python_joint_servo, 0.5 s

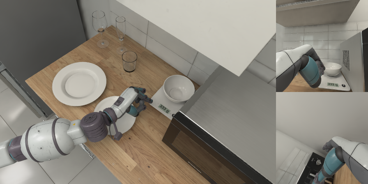R joints -2 14 19 129 5 -35 106, 598 -423 240, 93 37 3, 38 -92 -6, 119, tips 21 -14 152, 30 130 154, 6 130 155. L joints 38 26 -37 91 -22 -35 93, 872 117 126, 71 -39 -58, -70 -39 -60, 0, tips 29 -54 100, 26 -59 154, 9 -54 93. Torso joints 568. Camera 532 -90 835, 41 33 -85, 67 -74 4
right.servo_j([-0.040, 0.248, 0.336, 2.244, 0.086, -0.607, 1.849])
right.gripper.move(0.119)
right.move_thumb(0.021, -0.014, 0.152)
right.move_index(0.030, 0.130, 0.154)
right.move_middle(0.006, 0.130, 0.155)
left.servo_j([0.670, 0.457, -0.649, 1.591, -0.376, -0.608, 1.618])
left.gripper.move(0.000)
left.move_thumb(0.029, -0.054, 0.100)
left.move_index(0.026, -0.059, 0.154)
left.move_middle(0.009, -0.054, 0.093)
torso.move(0.568)

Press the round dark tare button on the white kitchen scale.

right.servo_j([-0.040, 0.249, 0.337, 2.246, 0.087, -0.606, 1.850])
left.servo_j([0.862, 0.347, -0.798, 1.335, -0.323, -0.600, 1.481])
left.move_thumb(0.030, -0.055, 0.100)
left.move_index(0.026, -0.060, 0.154)
left.move_middle(0.008, -0.054, 0.093)
